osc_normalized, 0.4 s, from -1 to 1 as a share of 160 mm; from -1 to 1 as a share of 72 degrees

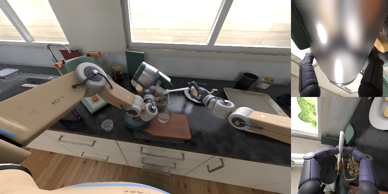R 658 -128 169, 82 53 -20, -4 -30 -95, 2, tips 0 -8 126, 0 11 132. L 605 116 219, 98 17 8, -3 56 -83, 126, tips 0 79 143, 0 -72 147. Base. Head 14 43. Camera 101 19 561, 70 18 -69, 25 -97 0

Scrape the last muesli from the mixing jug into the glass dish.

[-0.062, 0.154, 0.307, -0.244, 0.151, -0.106, 1.00, 0.000, -0.003, 0.007, 0.000, 0.000, 0.000, 0.000, 0.000, 0.000, 0.000, 0.000, 0.000, -0.90, 0.000, 0.000, 0.000, 0.000, 0.000, 0.000, 0.000, 0.000, 0.000, 0.000, 0.000]
